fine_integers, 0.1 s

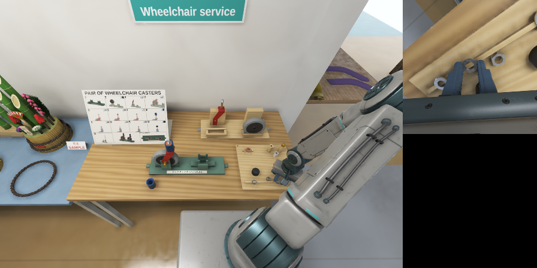R 347 -217 20, 0 0 -100, 50 87 0, 21. Base. Head 0 51. Camera 0 150 799, 63 0 -78, 0 -100 0
34722,-21677,2014,-8128,-30346,-44,2133,0,0,0,2,8902

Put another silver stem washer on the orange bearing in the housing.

34724,-21679,2407,-8117,-30345,-39,0,8,0,-3,0,8902
